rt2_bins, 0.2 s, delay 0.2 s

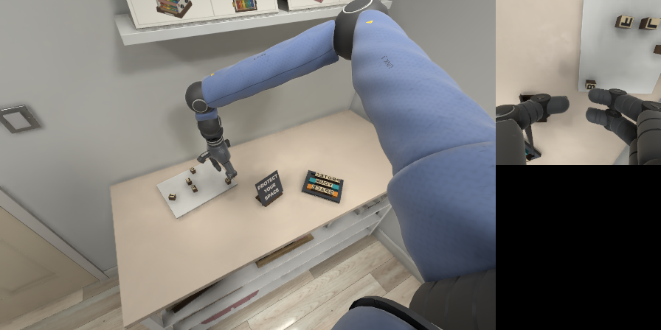R 774 -150 135, 8 -15 -98, 95 31 3, 24, tips 0 -24 159, 15 23 161, -15 22 160. Camera 136 -32 806, 67 -23 -70, -32 -95 0

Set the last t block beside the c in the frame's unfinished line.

0 134 166 115 127 129 153 215 128 128 128 128 128 128 128 128 128
